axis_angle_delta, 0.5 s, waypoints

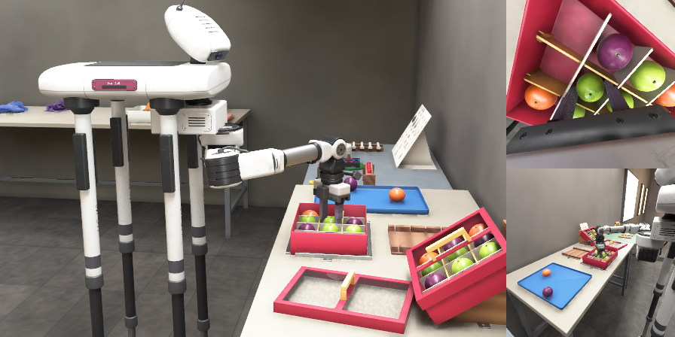R 586 -117 896, 0 0 -100, 68 -73 0, 51. Base. Camera 595 -1858 1481, -13 96 -24, 99 14 -1

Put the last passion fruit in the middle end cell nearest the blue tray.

position: 0.2 0.7 5.3; rotation: 0.92 -0.19 0.33 0.5
base: 0.0 0.0 0.0
